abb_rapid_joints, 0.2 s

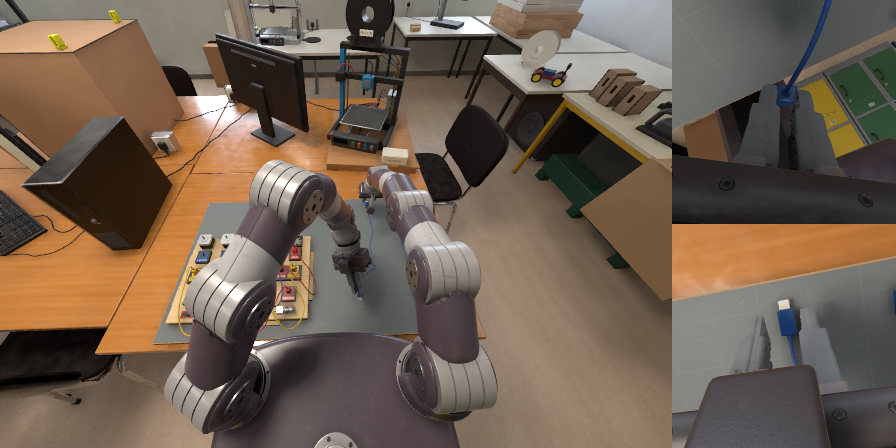R joints -3 54 35 33 -3 32 6, 697 -159 63, 44 0 -90, -1 -100 0, 27. L joints -32 39 12 99 -145 -57 -22, 291 -79 111, -53 -23 -81, -33 -83 45, 14. Torso joints 622. Base. Camera 19 -3 761, 62 -2 -79, -3 -100 0
T_ROB_R: MoveAbsJ [-3.3,54.2,34.6,32.6,-2.8,32.1,5.6], vmax, fine, tool0;
T_ROB_R: g_MoveTo 26.6;
T_ROB_L: MoveAbsJ [-31.9,38.8,12.1,99.4,-145.5,-57.0,-21.9], vmax, fine, tool0;
T_ROB_L: g_MoveTo 13.6;
Set_torso [621.7];
Set_base [0.0,0.0,0.0];

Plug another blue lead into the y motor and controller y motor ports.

T_ROB_R: MoveAbsJ [-3.3,54.0,35.2,32.8,-3.0,31.2,5.5], vmax, fine, tool0;
T_ROB_L: MoveAbsJ [-31.8,38.8,12.0,99.4,-145.8,-57.2,-22.1], vmax, fine, tool0;
T_ROB_L: g_MoveTo 0.0;
